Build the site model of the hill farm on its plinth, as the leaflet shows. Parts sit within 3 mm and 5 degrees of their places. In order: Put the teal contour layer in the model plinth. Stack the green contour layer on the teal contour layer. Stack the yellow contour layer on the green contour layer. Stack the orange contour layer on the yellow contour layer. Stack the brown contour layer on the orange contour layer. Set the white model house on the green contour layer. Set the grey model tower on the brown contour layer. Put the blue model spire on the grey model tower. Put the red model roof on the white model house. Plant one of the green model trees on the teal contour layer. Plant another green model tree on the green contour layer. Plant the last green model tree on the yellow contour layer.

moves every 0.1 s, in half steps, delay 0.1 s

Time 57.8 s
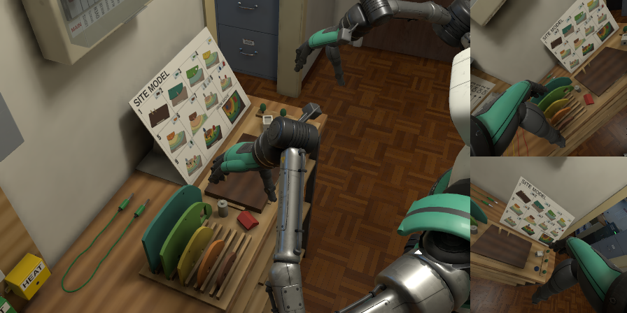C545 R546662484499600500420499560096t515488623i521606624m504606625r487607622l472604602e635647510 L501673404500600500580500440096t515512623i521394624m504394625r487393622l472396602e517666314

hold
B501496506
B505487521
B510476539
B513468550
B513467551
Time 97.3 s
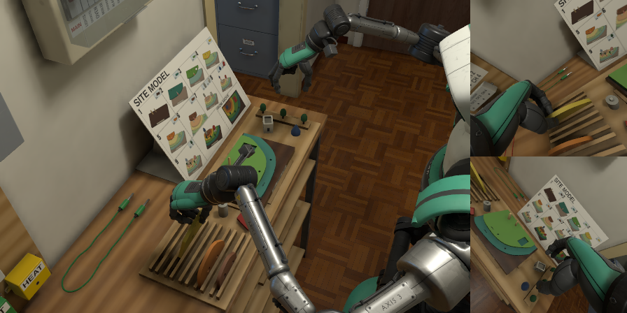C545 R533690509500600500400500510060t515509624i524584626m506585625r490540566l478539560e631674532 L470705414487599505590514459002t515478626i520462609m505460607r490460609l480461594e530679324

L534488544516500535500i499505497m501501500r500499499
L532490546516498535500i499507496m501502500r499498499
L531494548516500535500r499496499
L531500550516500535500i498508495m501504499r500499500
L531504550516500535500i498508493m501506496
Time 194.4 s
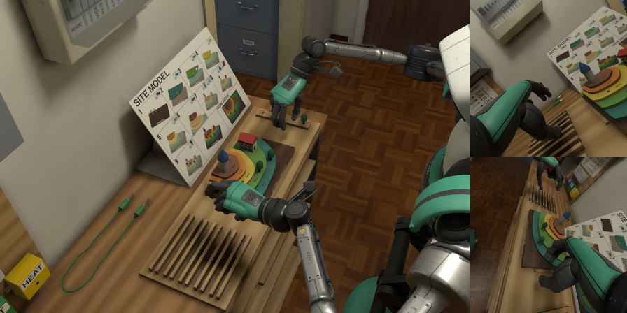C545 R532716506499600500423499436037t515521625i524573626m506572625r490540566l479539559e630687528 L489713424453581534566558453066t515493624i524413626m506413625r490459566l478461560e539679312

R556508583502510498500e563470511
R548510571502510498500
R532518546
R515524523500502500500
R504518508
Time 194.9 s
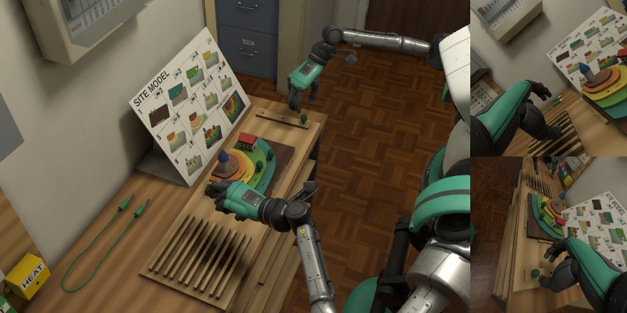C545 R545719526499600500418500443037t515521625i524573626m506572625r490540566l478539559e645681531 L489713424453581534566558453066t515493624i524413626m506413625r490459566l478461560e539679312

hold
hold
R500500498
hold
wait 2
R502514498
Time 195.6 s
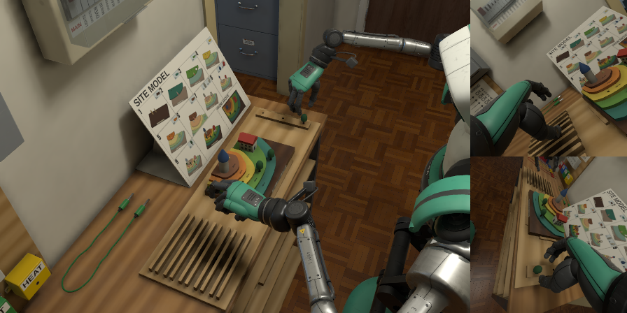C545 R545722527499600500418500443037t515521625i524573626m506572625r490540566l479539559e646681531 L489713424452581534566558453066t515493624i524413626m506413625r490459566l478461560e539679312

R504528498500502500500
R502534498
R502532500
R500524500
R500518498
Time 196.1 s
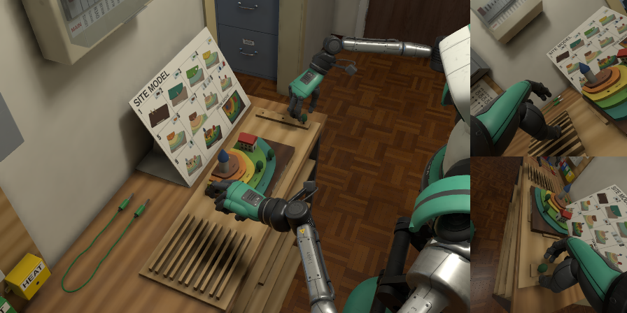C545 R546728527499600501417500444037t515521625i524573626m506572625r490540566l479539559e647683530 L489713424453581534566558453066t515493624i524413626m506413625r490459566l478461560e539679312

R500510498
hold
hold
Rt500504500i500496500m500497500
Rt500509500i500490500m500491500
Rt500513500i500488500m500488500
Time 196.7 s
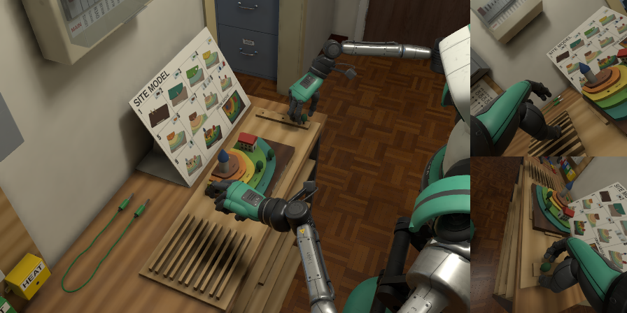C545 R546731527499600500417500444035t515521625i524572626m506572625r490540566l479539559e647684530 L489713424452581534566558453066t515493624i524413626m506413625r490459566l478461560e539679312

Rt501505499i500497499m500498499
Rt500501500i500497500m500498500
Rt500500499i500498500m500499500
Rt500504499i499495499m500496499r500500499l500500499
Rm500497499r500500497l501500498
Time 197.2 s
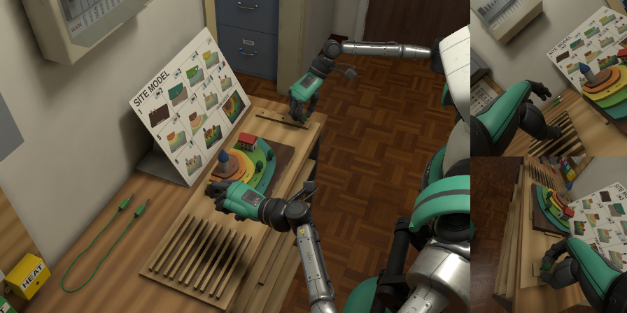C545 R546731527499600501417500444018t515530624i524562626m506563625r490540566l479539559e647684530 L489713424453581534566558453066t515493624i524413626m506413625r490459566l478461560e539679312

Rt500499501i500499500m501500500r500500501l501500500
Rt500502500i500498500m500499500r500501500l501500500
Rr500501499l500501499
Rt500505499m500497500r500500497l500500498
R500498500r500500497l500500498
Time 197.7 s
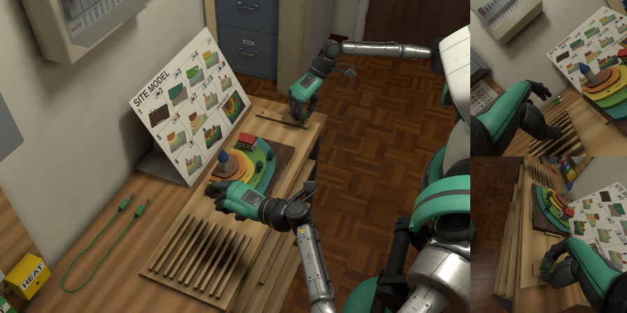C545 R546731527499600501417500444015t515531624i524559625m506562625r490541565l479539558e647684530 L489713424453581534566558453066t515493624i524413626m506413625r490459566l478461560e539679312

R500488500i500498500m500497499r500500497l500500498
R500474500
R500456500
R498442498500498500500
R491436485500494500500
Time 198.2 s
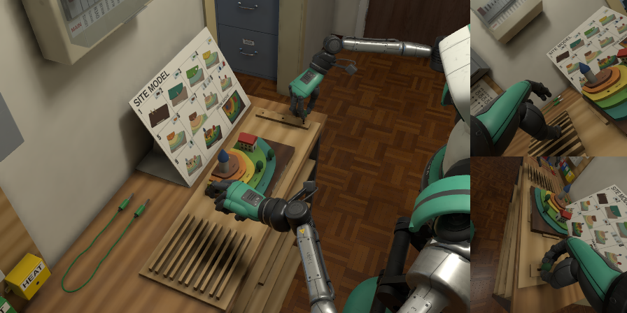C545 R546726527499600501417500444014t515531624i524559626m506561625r490541561l479540556e646682530 L489713424453581534566558453066t515493624i524413626m506413625r490459566l478461560e539679312

R480438471500486500500
R461454448500476500500
R446474429500468500500
R440486419500464500500
R440490419500464500500e411510481
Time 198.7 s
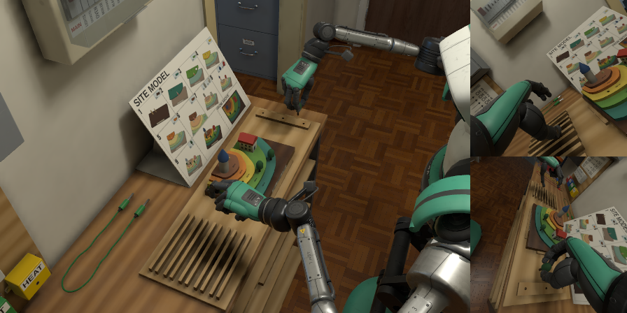C545 R538712516499600500428500431014t515531624i524559626m506561625r490541561l479540555e634684530 L489713424452581534566558453066t515493624i524413626m506413625r490459566l478461560e539679312

R440490419500464500500
R440490419500464500500
R440494417500464500500
R440492419500464502500
R440490419500464502500
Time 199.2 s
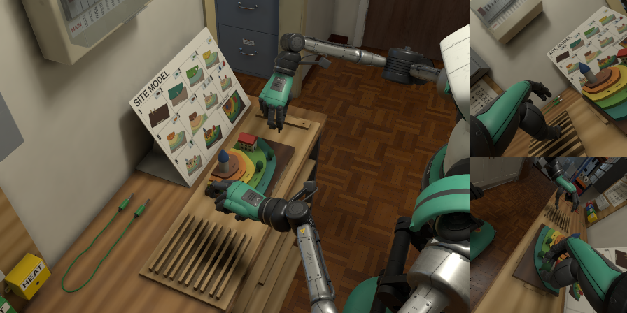C545 R522710494500600500455500411014t515531624i524559626m506561625r490541561l479540555e609686522 L489713424452581534566558453066t515493624i524413626m506413625r490459566l478461560e539679312

R440490419500464500500
R440490417500464500500
R440492417500464502500
R442494421500464502500
R446500425500466502500
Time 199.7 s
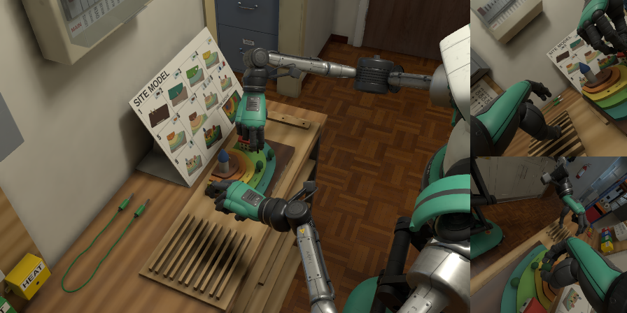C545 R506708471499600500488500401014t515531624i524559626m506561625r490541561l479540555e585681504 L489713424452581534566558453066t515493624i524413626m506413625r490459566l478461560e539679312

R459518444502476502500t501505498
R476538467502486500500
R489544487500494500500
R498538498
R502522502
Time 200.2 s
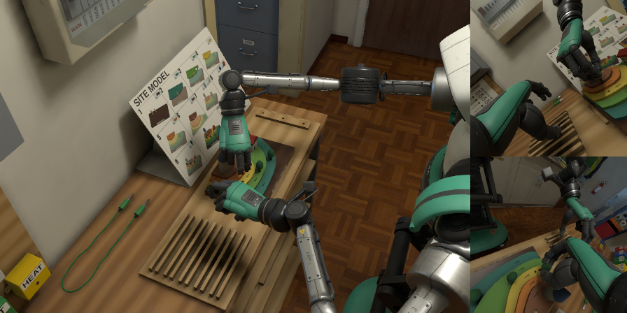C545 R497714458500600500508500400013t515532624i524559626m506561625r490541561l479540555e573675486 L489713424453581534566558453066t515493624i524413626m506413625r490459566l478461560e539679312

hold
hold
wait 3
R500500500
hold
Rt500504500
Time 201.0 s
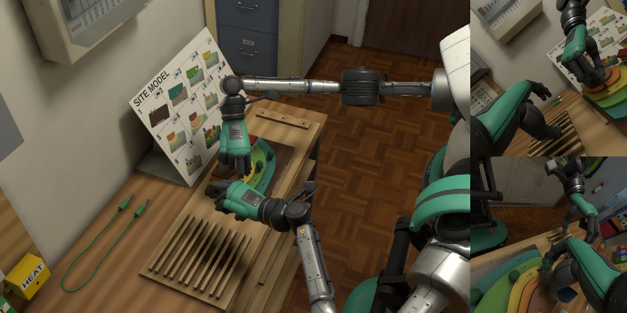C545 R497717459499600500508500400013t515532624i524559626m506561625r490541561l479540555e573677486 L489713424453581534566558453066t515493624i524413626m506413625r490459566l478461560e539679312

hold
hold
R500502502494500502500
R500506502490500501500
R500510502490500501500
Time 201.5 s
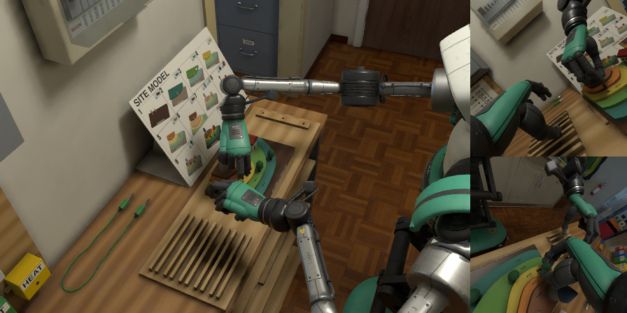C545 R497718459499600497508498400014t515531625i524559626m506561625r490541561l479540555e573677487 L489713424453581534566558453066t515493624i524413626m506413625r490459566l478461560e539679312

R500508502492500502500
R500506502
R500506500498500500500
R500506498
R500506500
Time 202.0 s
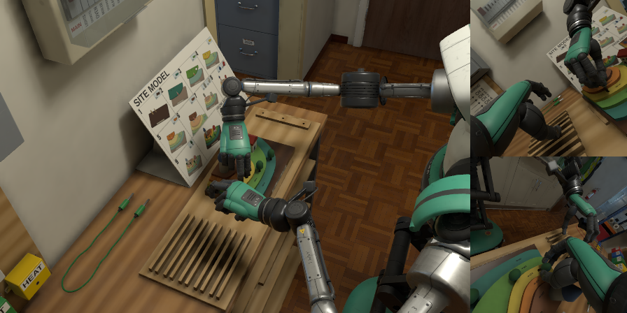C545 R496720459498600492508493401014t515531625i524559626m506561625r490541561l479540555e574679487 L489713424453581534566558453066t515493624i524413626m506413625r490459566l478461560e539679312

R500508500
R502510500m500499500
hold
hold
R500500500
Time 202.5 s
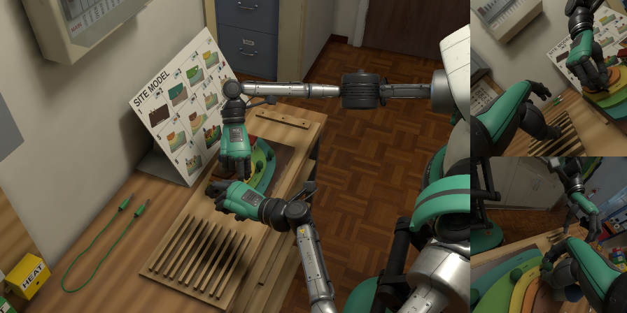C545 R497722459498600492508493401013t515532624i524559626m506561626r490541561l479540555e574680486 L489713424453581534566558453066t515493624i524413626m506413625r490459566l478461560e539679312

hold
hold
hold
R500494500
R500488500
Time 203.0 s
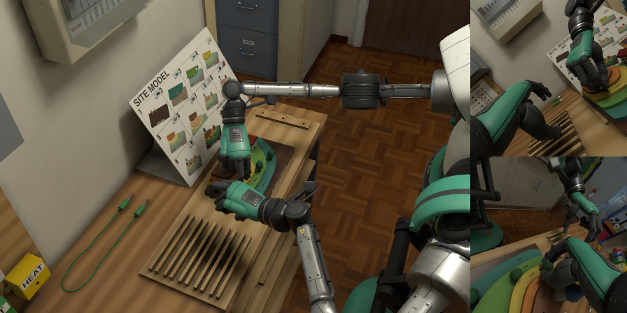C545 R497722459498600492508493401013t515532624i524559626m506562626r490541561l479540555e574679486 L489713424453581534566558453066t515493624i524413626m506413625r490459566l478461560e539679312

R500484500
R500486500
hold
R500496500
hold
